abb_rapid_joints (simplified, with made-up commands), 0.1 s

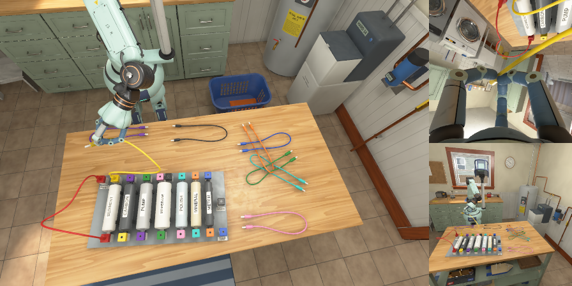R joints -19 13 104 -63 60 27, 540 -18 336, 44 -65 -62, 86 50 10, 2, tips 0 -15 135, 1 1 130, -6 8 131. Torso joints 304. Base. Camera 884 261 937, -42 12 -90, 18 98 4
MoveAbsJ [-18.8,12.9,104.2,-63.4,59.9,27.0], v10, fine, tool0;
g_MoveTo 2.0;
Set_thumb [0.0,-14.9,135.5];
Set_index [1.3,1.3,130.2];
Set_middle [-6.5,7.8,130.7];
Set_torso [304.0];
Set_base [0.0,0.0,0.0];

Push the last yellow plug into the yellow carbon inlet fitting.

MoveAbsJ [-20.7,15.2,101.3,-66.5,62.4,19.7], v150, fine, tool0;
g_MoveTo 0.0;
Set_thumb [0.0,-0.8,125.4];
Set_index [-8.7,-4.7,122.1];
Set_middle [2.6,-2.1,122.6];
Set_base [0.0,0.1,0.0];
